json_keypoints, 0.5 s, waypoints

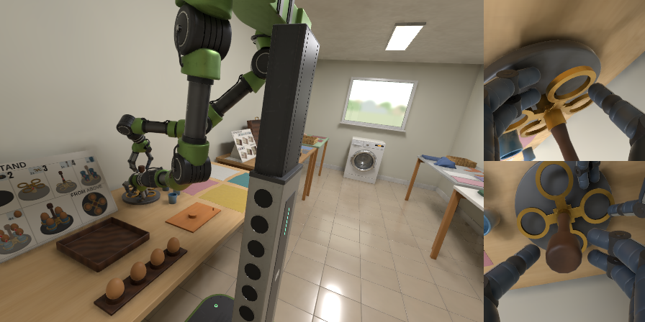R 600 -16 984, 0 0 -100, 11 99 0, 45, tips 0 -32 145, 12 30 146, -12 30 147. L 572 51 871, 59 -25 -77, 78 42 46, 45, tips 0 32 146, 12 -31 147, -12 -30 147. Base. Camera -336 763 1381, 42 -87 -26, -88 -46 11
{"right": {"points": [599.9, -16.0, 1104.2, 596.5, -48.0, 984.1, 603.6, 16.5, 984.2], "thumb": [0.0, -32.2, 145.2], "index": [11.5, 29.8, 146.4], "middle": [-11.5, 29.8, 146.7]}, "left": {"points": [500.8, 80.9, 963.0, 597.3, 64.6, 886.2, 546.2, 37.0, 855.8], "thumb": [0.0, 31.9, 145.5], "index": [11.5, -30.8, 146.5], "middle": [-11.5, -30.4, 146.8]}, "base": [0.0, 0.0, 0.000]}

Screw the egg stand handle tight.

{"right": {"points": [600.7, -16.0, 1104.1, 613.4, -45.1, 984.0, 587.2, 13.7, 984.2], "thumb": [0.0, -31.8, 145.3], "index": [11.5, 30.1, 146.4], "middle": [-11.5, 30.1, 146.6]}, "left": {"points": [498.8, 80.7, 956.0, 599.6, 67.2, 881.8, 540.2, 35.4, 846.1], "thumb": [0.0, 31.5, 145.2], "index": [11.5, -50.9, 148.5], "middle": [-11.5, -30.2, 146.6]}, "base": [0.0, 0.4, 0.000]}
